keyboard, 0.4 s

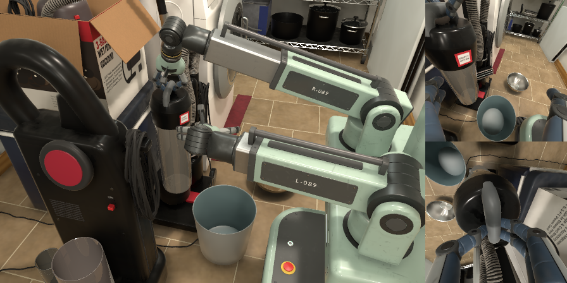R -146 571 1006, -16 91 39, -97 -22 11, 17, tips 0 -21 144, 12 13 146, -12 12 146. L -16 643 857, 8 52 85, 100 -9 -4, 126, tips 0 91 135, 12 -90 136, -12 -90 136. Camera 1313, 0 63 78, 100 0 0

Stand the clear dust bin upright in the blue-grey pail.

R> d74 r21 s7 q5 x15 L> d2 f31 w21 i12 q1 j2
